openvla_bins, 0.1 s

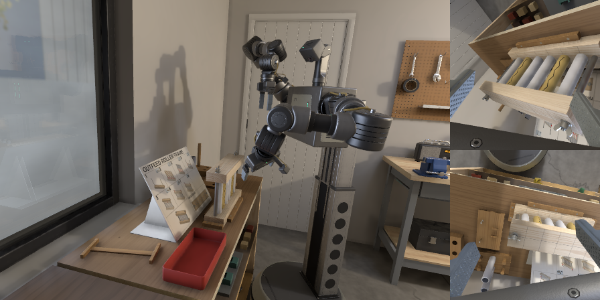R 194 -208 1288, -6 97 21, 17 22 -96, 110. L 121 74 984, -8 50 86, -85 41 -32, 110. Camera 545, 6 -98 -21

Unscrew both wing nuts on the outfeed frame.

128 128 128 128 128 128 255 117 129 138 117 138 132 255
